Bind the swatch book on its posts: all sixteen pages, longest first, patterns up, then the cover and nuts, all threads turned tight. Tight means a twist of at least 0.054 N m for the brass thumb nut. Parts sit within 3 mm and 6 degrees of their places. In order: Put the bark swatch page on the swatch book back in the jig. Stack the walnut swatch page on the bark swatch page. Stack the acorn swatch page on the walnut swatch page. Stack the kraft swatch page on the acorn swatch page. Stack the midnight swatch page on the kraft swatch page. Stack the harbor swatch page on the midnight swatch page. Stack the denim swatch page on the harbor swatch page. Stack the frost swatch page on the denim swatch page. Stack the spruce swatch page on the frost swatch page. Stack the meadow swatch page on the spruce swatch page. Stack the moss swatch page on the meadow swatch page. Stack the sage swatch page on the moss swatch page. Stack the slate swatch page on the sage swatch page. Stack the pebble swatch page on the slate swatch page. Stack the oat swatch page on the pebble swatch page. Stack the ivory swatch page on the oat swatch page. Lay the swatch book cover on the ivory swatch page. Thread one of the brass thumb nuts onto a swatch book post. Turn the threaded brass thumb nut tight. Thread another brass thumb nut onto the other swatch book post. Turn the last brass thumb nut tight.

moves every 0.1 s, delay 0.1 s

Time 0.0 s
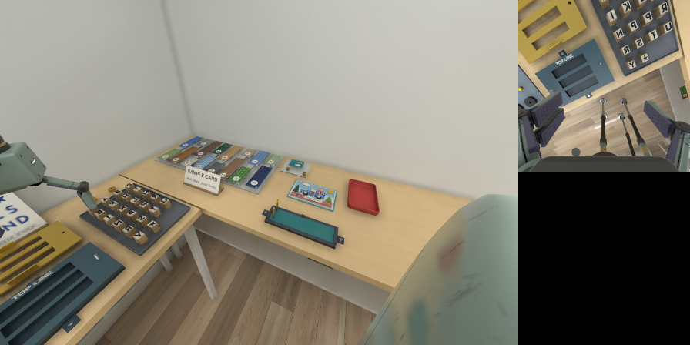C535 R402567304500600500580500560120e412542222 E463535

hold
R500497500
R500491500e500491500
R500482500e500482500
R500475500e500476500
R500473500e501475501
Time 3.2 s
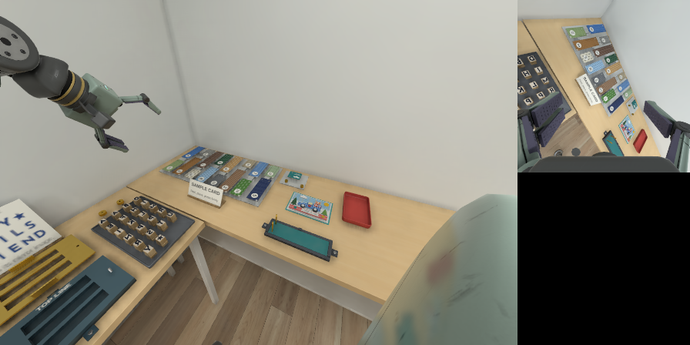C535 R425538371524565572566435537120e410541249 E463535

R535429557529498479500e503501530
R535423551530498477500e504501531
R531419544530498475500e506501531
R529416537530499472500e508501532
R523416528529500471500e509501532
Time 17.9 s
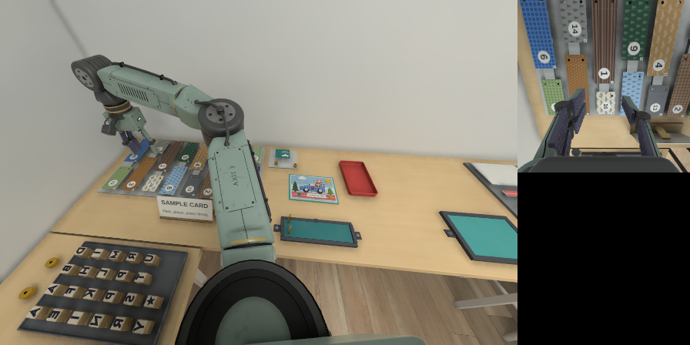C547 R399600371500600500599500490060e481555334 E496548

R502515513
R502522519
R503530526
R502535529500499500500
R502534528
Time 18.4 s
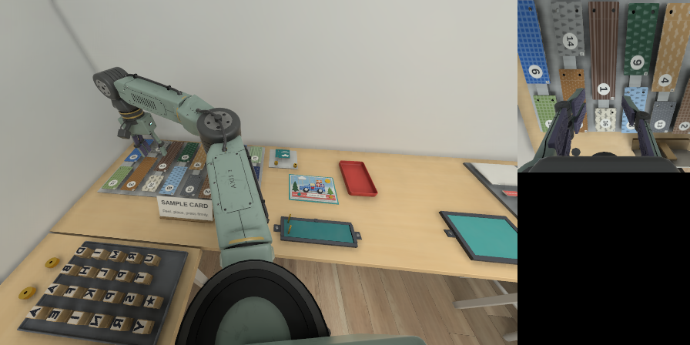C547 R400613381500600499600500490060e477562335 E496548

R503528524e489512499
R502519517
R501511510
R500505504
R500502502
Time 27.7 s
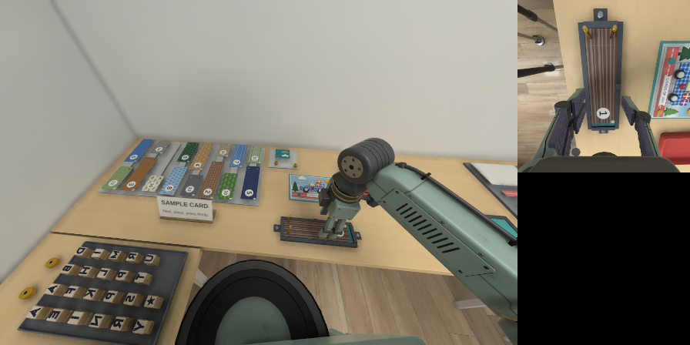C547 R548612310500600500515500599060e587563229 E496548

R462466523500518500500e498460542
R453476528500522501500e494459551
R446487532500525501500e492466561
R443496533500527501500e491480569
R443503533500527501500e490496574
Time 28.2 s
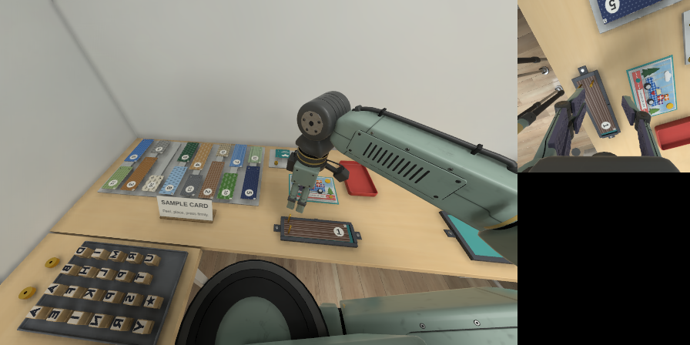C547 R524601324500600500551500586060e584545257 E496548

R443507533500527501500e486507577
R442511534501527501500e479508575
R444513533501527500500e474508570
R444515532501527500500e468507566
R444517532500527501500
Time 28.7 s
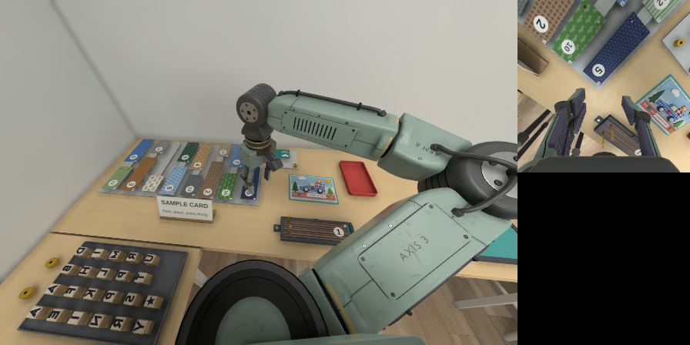C547 R494606341501600500585500552060e572548295 E496548

R445520532501526501500e460506554
R446521532501525500500e459515552
R446523532501525500500
R449523530501524501500
R458519525501521501500
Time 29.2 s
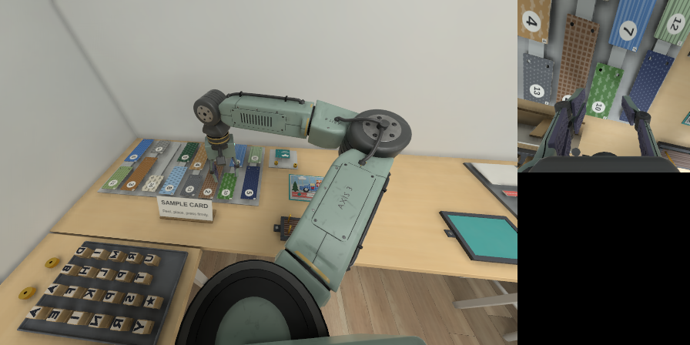C547 R467616357500600499600500510060e549552320 E496548

R466516521501517501500
R476512515501512500500
R485508510501507500500e485501508
R494504504
hold
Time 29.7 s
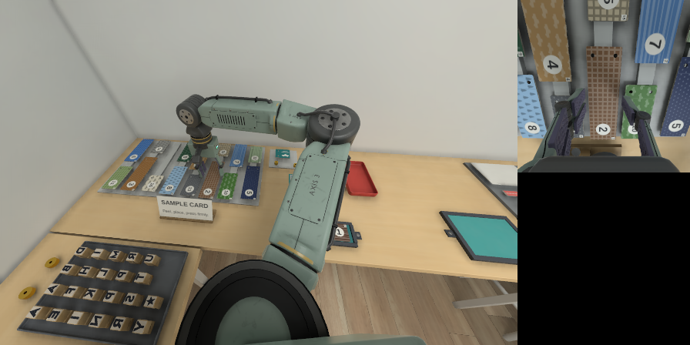C547 R455621363500600500600500491060e538554327 E496548

hold
R501503501500501500500
R501505501
R500507501
R500508500
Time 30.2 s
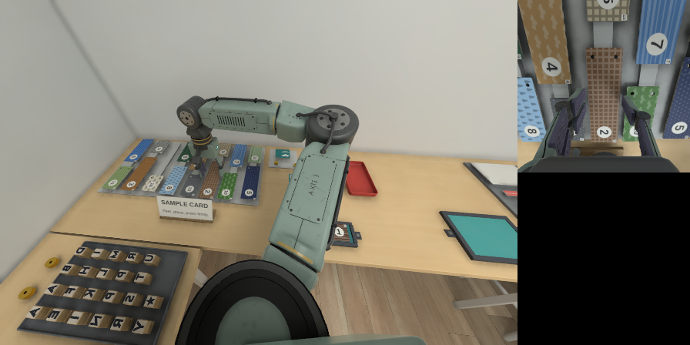C547 R455623364500600500599500490060e538555327 E496548

R500507500
R500506500
R500504500
hold
hold
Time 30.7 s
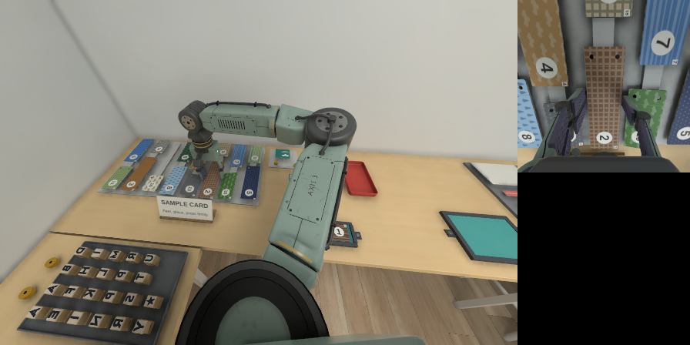C547 R455626364500600500599500490060e538556328 E496548

R500500500500500500488
hold
hold
hold
hold
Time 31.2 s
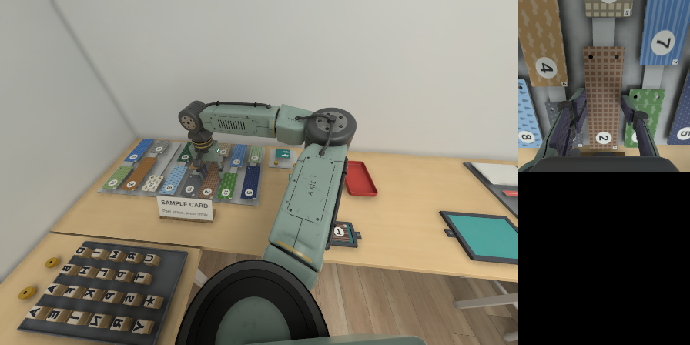C547 R455626364500600500599500490055e538556328 E496548

R500500500500500500492
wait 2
R500495500
R500487500
R501474500e500486496
R503464498500499500500e502481493
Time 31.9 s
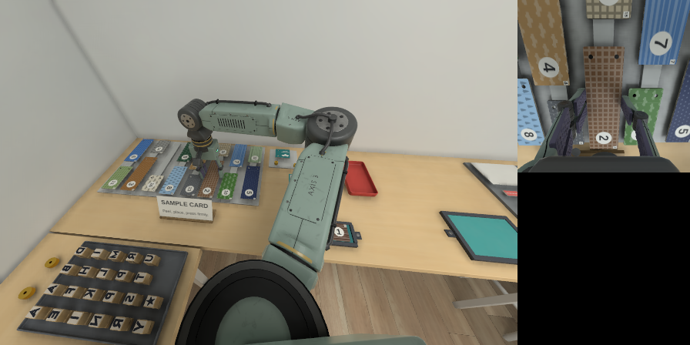C547 R455622364500600500599500490055e538554327 E496548

R509458494500495500500e508480489
R518459489500491500500e516483485
R531467483500486500500e528488479
R541479476499481500500e538497474
R550490470499476500500e546504467
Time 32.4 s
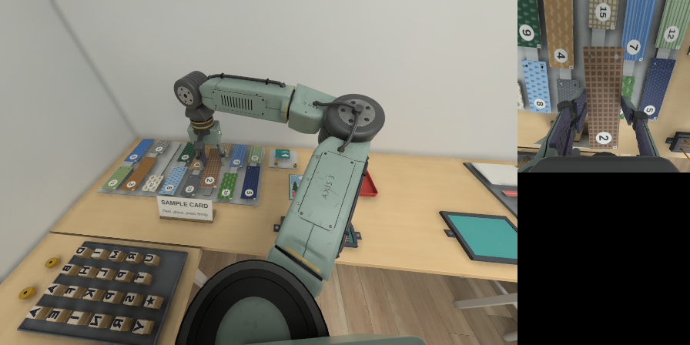C547 R465603358500600501600500506055e550547318 E496548

R555497468499474499500e549511462
R558501466499472499500e549515457
R558502465499472499500
R558501465499472500500
R558501466499472500500e539516441
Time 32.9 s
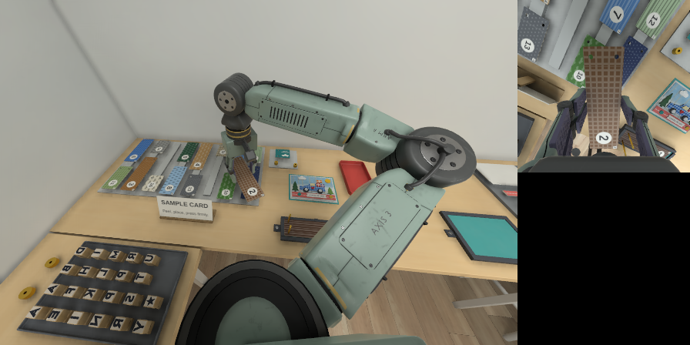C547 R493602341500600501586500551055e574555295 E496548

R560501465499471499500e534508433
R558501465500472499500e527501426
R559502465500471499500e521501421
R558504466499472499500e514505423
R556510467499473500500e506507425
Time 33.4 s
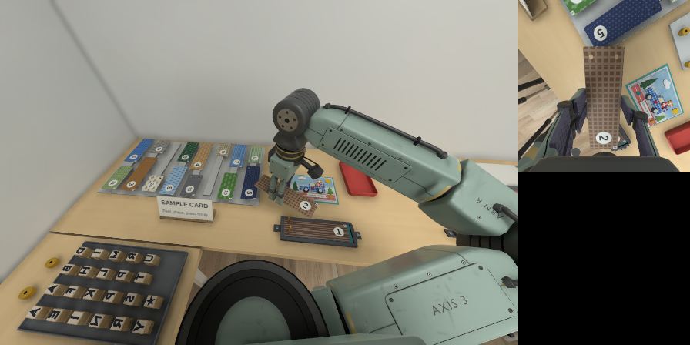C547 R524602323500600501550499587055e588559256 E496548

R553516468499475500500e501512429
R544520473500479499500e496508440
R536520479500483499500e494508454
R523516486500488499500e495508473
R513511492500493500500e498510484
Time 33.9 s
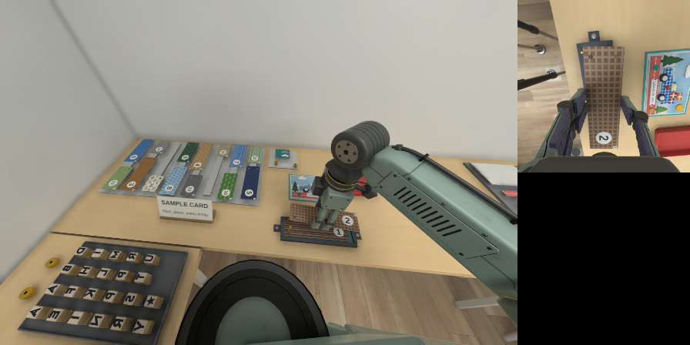C547 R548611309499600501513500599055e587564228 E496548

R506506497
R502502499
R500500500499500499500
R500500500
R500500500500500500500
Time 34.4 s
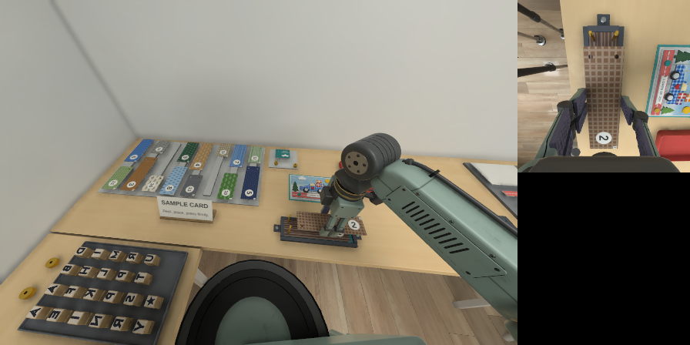C547 R549613308500600500510500600055e586565227 E496548

hold
R495499501
R490499501
R486500501
R486500501
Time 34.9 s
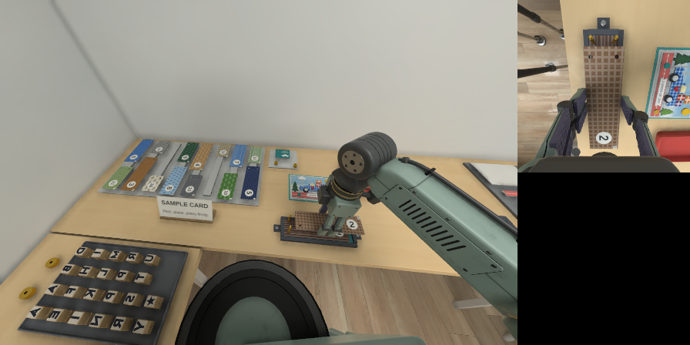C547 R546613308500600500510500599055e587565229 E496548

R487500501
R491500501
R494501501
hold
R499502500
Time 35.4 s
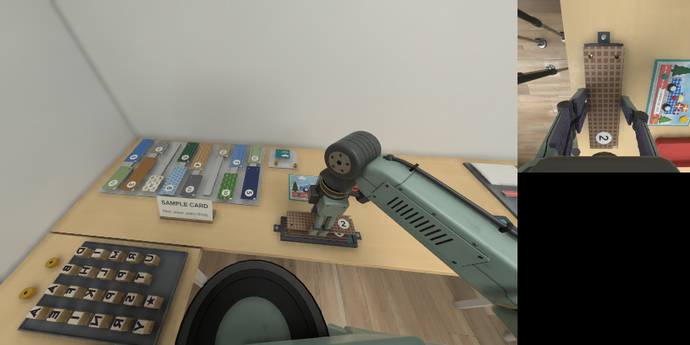C547 R542613309500600500510500599055e587564232 E496548

R500503500
R500506500
R500508500
R500512500e500503499
R500515500e500504499
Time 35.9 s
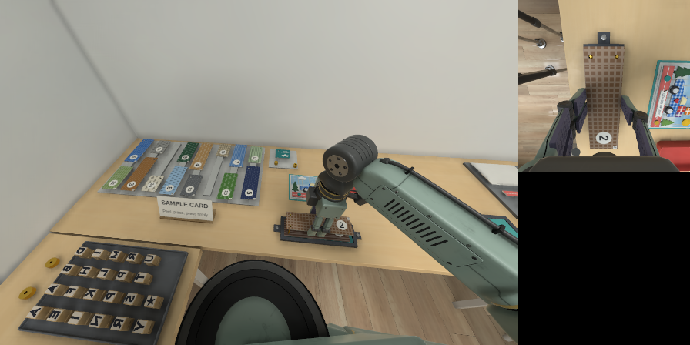C547 R541616309500600500510500599055e588566232 E496548

R500518500e501508499
R500518500e501509499
R500516500e501508499
R500512500e500505501
R500507500
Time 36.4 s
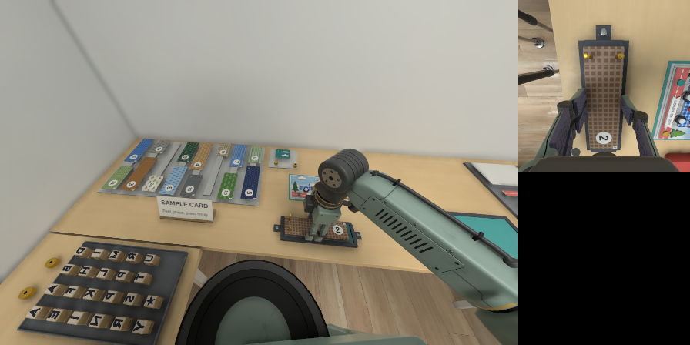C547 R541625309500600500510500599055e588569231 E496548

R500504500500500500510
R500501500500500500505
hold
hold
R500500500
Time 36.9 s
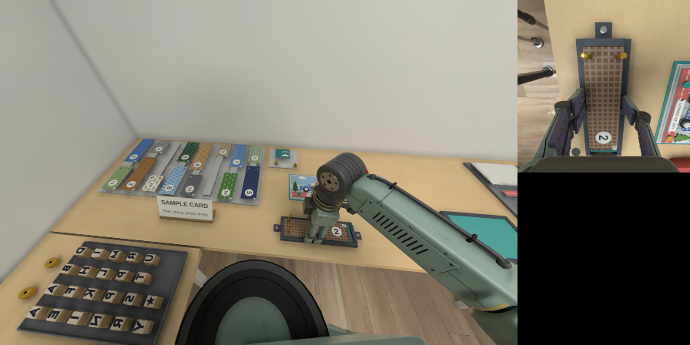C547 R541626309500600500510500599060e588570231 E496548

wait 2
R500495500
R499487500500501500500
R495476502500502500500
R490466504500503500500e499479512
R479460509500506500500e499470523
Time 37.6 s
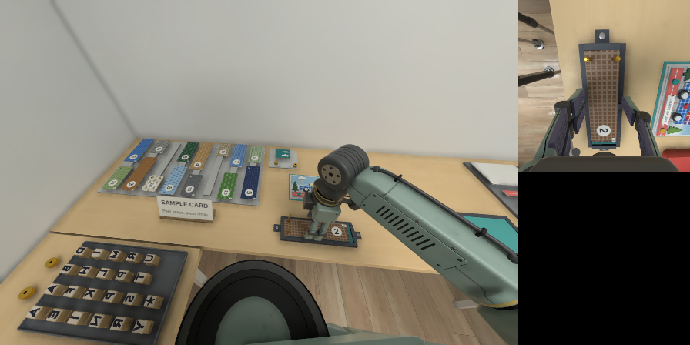C547 R539617310500600500513500599060e588565234 E496548

R467461513500509500500e497464535
R453467518500513500500e494459549
R445476521500515501500e488458557
R439485524500517501500e486472570
R438493524500518501500e483491579
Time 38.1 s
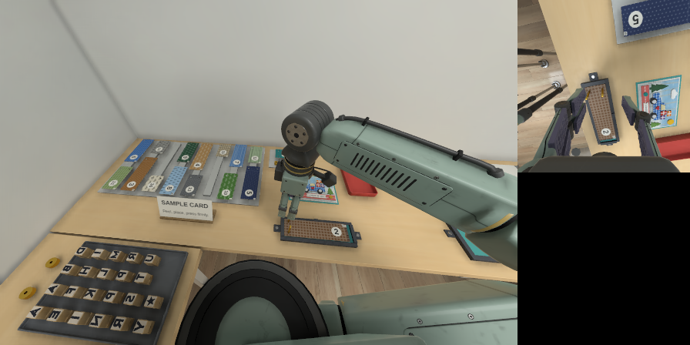C547 R516602319501600501535499594060e584546260 E496548

R437498524500518501500e478497580
R438500524500517501500e471501578
R436501525500518501500e464501575
R436503525500518501500e458504570
R437504525501518500500e453510567
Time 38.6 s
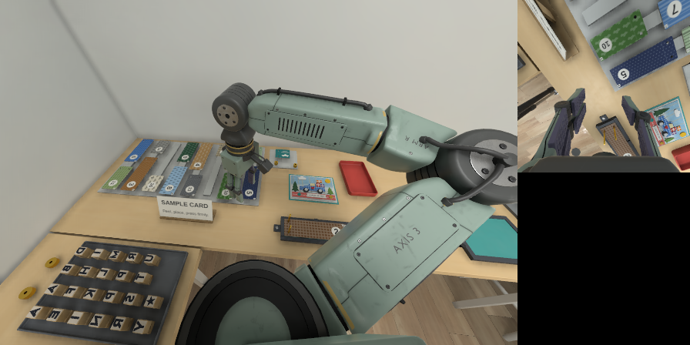C547 R483601331500600500563500578060e567545299 E496548

R438505524501517500500e450508558
R437507525501517501500e446500548
R437508525501518501500e445504543
R437510525500518501500e442511540
R437512525500518501500e441511534
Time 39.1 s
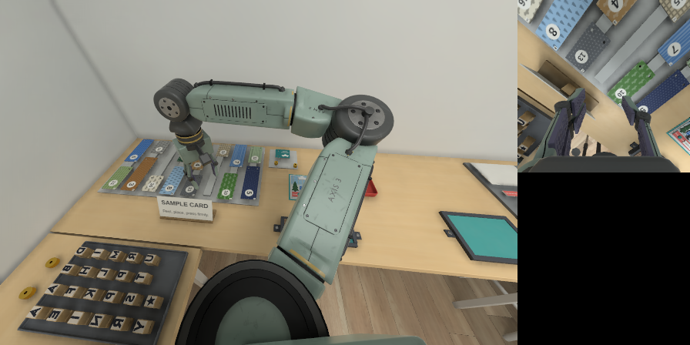C547 R451605344500600499584500555060e539548325 E496548

R439514524501517500500e442507526
R440514524501517500500e441505520
R439516525501517501500e439507516
R438517525501518501500e438509512
R439518524501518501500e438511508
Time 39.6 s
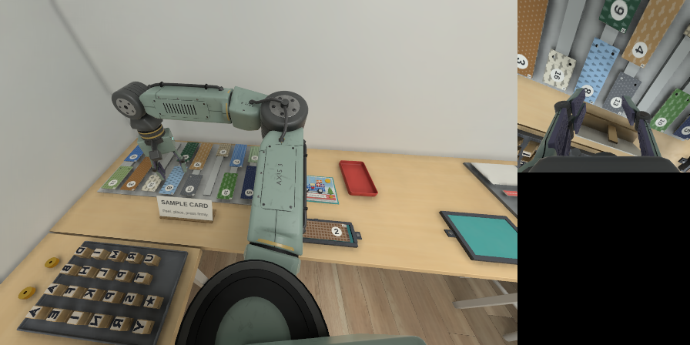C547 R419611356500600499596500527060e507552335 E496548

R439518525501517500500
R440518525501517500500
R443516523502516501500
R450515520502514501500e442514489
R459512517501512501500
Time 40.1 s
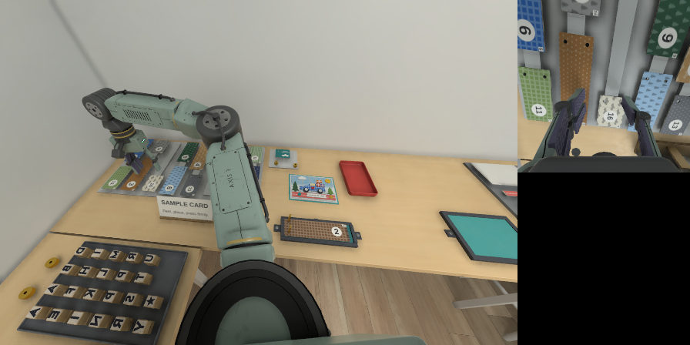C547 R390619367500600499600500498060e473560333 E496548

R472509513501508500500
R483506509502505500500
R493504505
hold
hold
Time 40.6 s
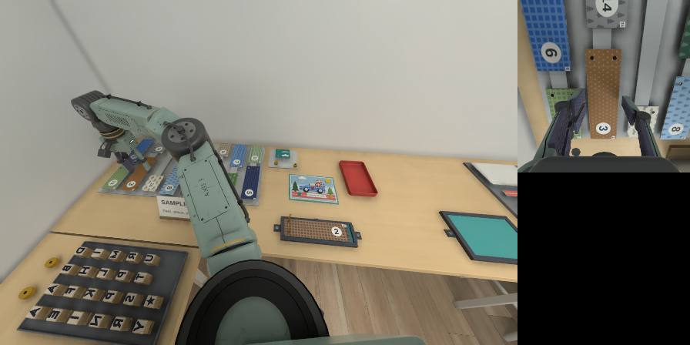C547 R381622371500600500599500490060e462563330 E496548

hold
R499502500
R499505499
R499507498
R500507499
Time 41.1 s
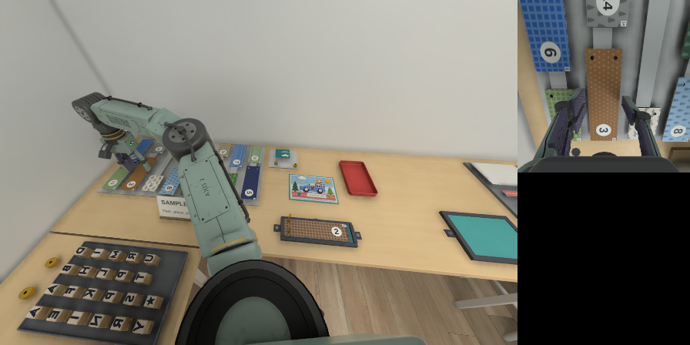C547 R381623370500600500600500490060e462564330 E496548

R500507499
R500506500
R500504500
R500502500
R500501500500500500488
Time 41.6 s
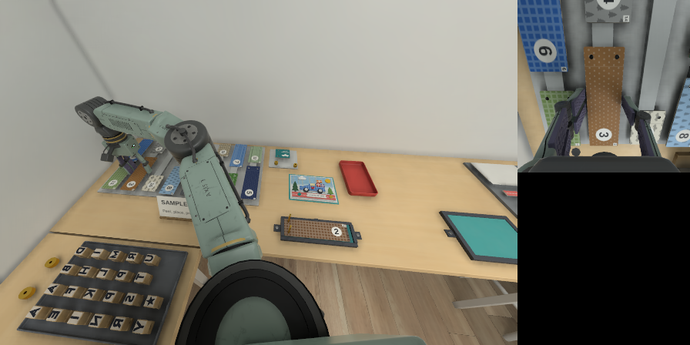C547 R381626370500600500600500490060e462565330 E496548

hold
hold
hold
hold
R500500500500500500492
